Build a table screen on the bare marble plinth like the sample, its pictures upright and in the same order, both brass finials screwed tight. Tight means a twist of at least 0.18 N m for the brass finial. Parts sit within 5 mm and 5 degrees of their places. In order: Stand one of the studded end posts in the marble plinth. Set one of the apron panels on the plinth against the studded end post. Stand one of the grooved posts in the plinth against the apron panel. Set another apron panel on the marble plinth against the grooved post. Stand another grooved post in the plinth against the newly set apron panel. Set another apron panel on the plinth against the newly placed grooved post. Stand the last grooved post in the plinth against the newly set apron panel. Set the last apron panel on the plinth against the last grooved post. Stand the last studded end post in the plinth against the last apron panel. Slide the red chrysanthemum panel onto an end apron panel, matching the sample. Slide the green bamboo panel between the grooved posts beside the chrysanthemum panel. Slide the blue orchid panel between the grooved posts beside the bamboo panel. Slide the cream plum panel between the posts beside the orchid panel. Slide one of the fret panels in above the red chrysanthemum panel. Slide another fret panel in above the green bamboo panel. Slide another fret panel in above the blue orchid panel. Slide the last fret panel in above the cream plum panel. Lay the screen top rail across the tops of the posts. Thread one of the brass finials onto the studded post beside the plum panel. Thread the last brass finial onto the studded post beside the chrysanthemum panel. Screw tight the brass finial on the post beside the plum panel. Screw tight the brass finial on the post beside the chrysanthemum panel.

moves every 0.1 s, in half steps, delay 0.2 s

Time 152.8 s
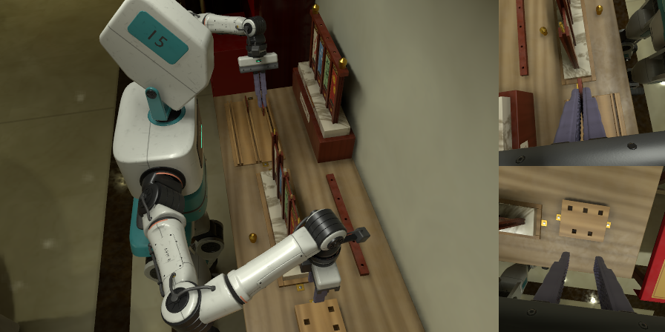C549 R527738354500600500514500401040e462695327 L500744526507590458401500485005e434704596

L524460407e576456470
L525478403e577458465
L525492399e578464459
L526500397e577468452
L524504397e574470446
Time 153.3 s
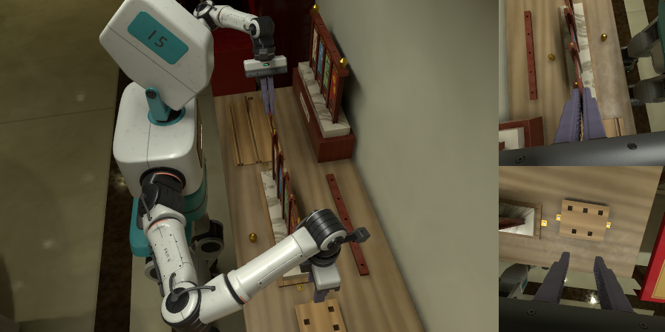C549 R527738354500600500514500401040e462695327 L507733499506590458401500486005e459690586

L524504399e571472439
L525504401e568474435
L522510408e560480435
L517520424
L513524445
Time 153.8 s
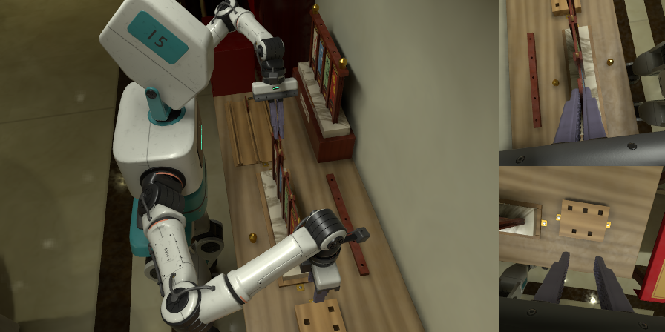C549 R527738354500600500514500401040e462695327 L512734474506590458401500486005e476683572

L508522467
L503516482
hold
hold
hold
